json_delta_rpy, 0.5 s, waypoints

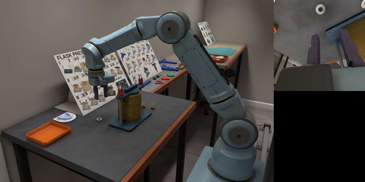R 607 84 116, -1 0 -100, -35 -94 0, 34. Camera 4 786 483, 47 -81 -35, -86 -51 0

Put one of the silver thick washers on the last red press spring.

{"arm": {"position": {"x": 10.0, "y": 6.9, "z": -89.9}, "rotation": {"roll": 0.1, "pitch": -0.4, "yaw": 0.0}}}
